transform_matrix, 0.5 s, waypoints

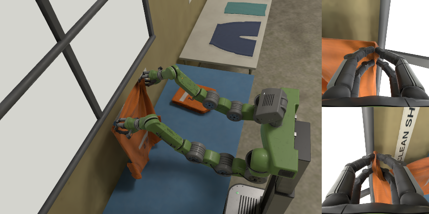R 870 -206 1484, 90 0 -43, -43 0 -90, 0, tips 19 -7 147, 18 9 148, -18 8 148, -18 -7 148. L 869 186 1486, 90 1 -43, 43 0 90, 0, tips 17 6 147, 18 -10 147, -18 -8 147, -18 8 148. Base. Camera 189 927 2710, 30 -58 -76, -94 -31 -13
right matrix: 0.003 -0.427 0.904 0.870 -1.000 0.000 0.004 -0.206 -0.001 -0.904 -0.427 1.484; gripper: 0.000; thumb: 0.019 -0.007 0.147; index: 0.018 0.009 0.148; middle: -0.018 0.008 0.148; ring: -0.018 -0.007 0.148
left matrix: -0.003 0.426 0.905 0.869 1.000 -0.004 0.005 0.186 0.006 0.905 -0.426 1.486; gripper: 0.000; thumb: 0.017 0.006 0.147; index: 0.018 -0.010 0.147; middle: -0.018 -0.008 0.147; ring: -0.018 0.008 0.148
base: 0.000 0.000 0.000

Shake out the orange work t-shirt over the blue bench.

right matrix: 0.003 -0.421 0.907 0.877 -1.000 0.006 0.006 -0.205 -0.007 -0.907 -0.421 1.464; thumb: 0.018 0.029 0.121; index: 0.018 -0.040 0.108; middle: -0.018 -0.040 0.107; ring: -0.018 0.040 0.107
left matrix: -0.003 0.416 0.910 0.877 1.000 -0.004 0.005 0.186 0.006 0.910 -0.416 1.467; thumb: 0.018 -0.030 0.122; index: 0.018 0.040 0.107; middle: -0.018 0.040 0.107; ring: -0.018 -0.042 0.106
